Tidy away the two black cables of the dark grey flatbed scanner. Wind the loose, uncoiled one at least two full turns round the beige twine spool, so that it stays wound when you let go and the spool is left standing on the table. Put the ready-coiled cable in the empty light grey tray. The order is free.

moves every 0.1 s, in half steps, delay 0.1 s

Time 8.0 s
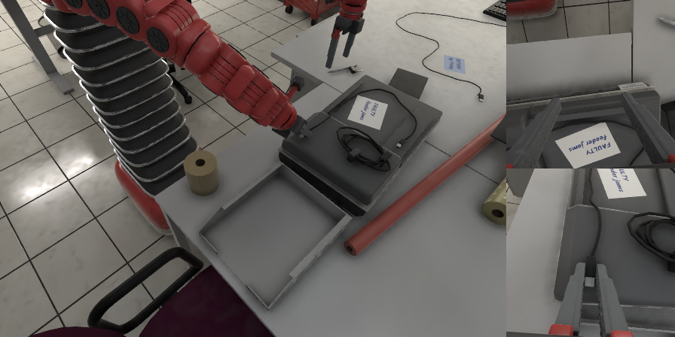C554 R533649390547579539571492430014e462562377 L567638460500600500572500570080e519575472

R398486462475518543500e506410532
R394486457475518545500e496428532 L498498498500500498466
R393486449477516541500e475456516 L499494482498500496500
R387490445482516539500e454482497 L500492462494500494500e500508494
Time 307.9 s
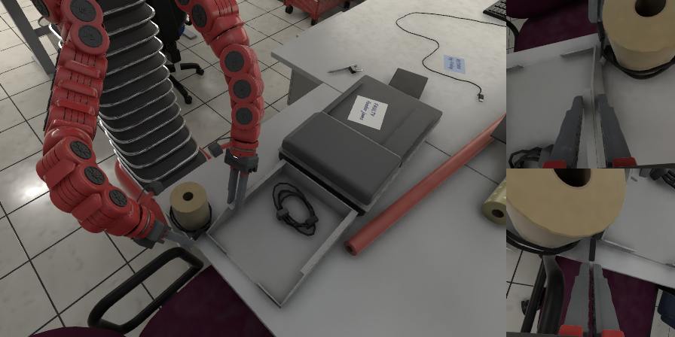C554 R462679323551586509574462445003e405614361 L489671345487585449431529566019e478578410

R493506510507512520500
R497506510505510516500
R500502508503508510500
R504500508502506508500
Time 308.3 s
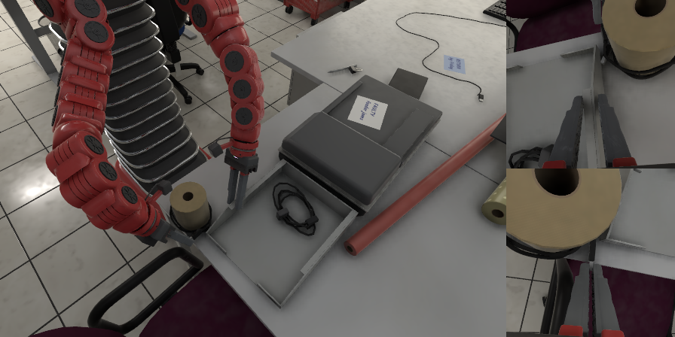C554 R461680324542590510574472439003e410612362 L489671345487585449431529566019e478577410

R505498510 L500498504
R507498512500502502500 L498498504
R509496513 L496498504
R509496513 L494498504
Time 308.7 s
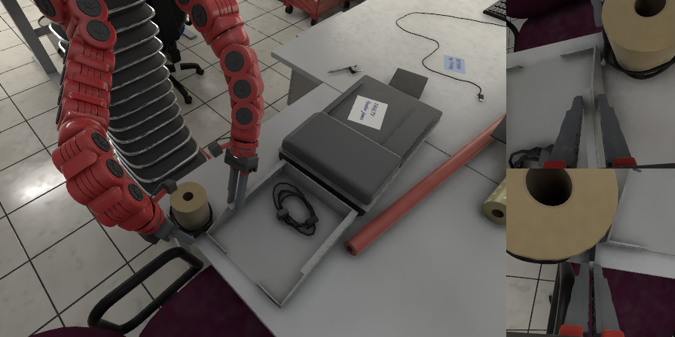C554 R462680325540591509573474437003e410612363 L489671346487585449431529566019e478577410

R509496513 L494498504
R509498513 L494498506
R507498512 L494498506
R507498512 L494498506
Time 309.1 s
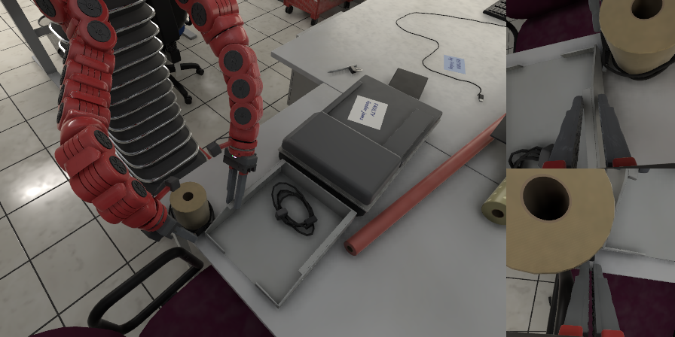C554 R464680327541591509573474437003e411612363 L488671346487585449431529566019e477577410

R505498512 L494498506
R505500510 L494498506
hold
R504498506
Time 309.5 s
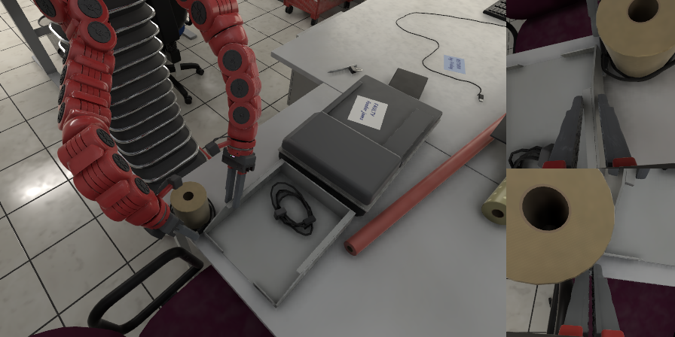C554 R465680328541591509573474437003e411613364 L487671346487585449431529566019e477576411

hold
hold
hold
hold
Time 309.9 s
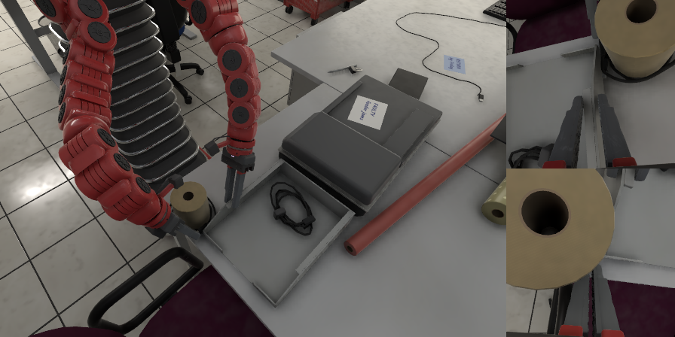C554 R465680329541591510573474437003e411613364 L487671346487585449431529566019e477576411

hold
hold
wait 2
R502496504
R502494504500502500500
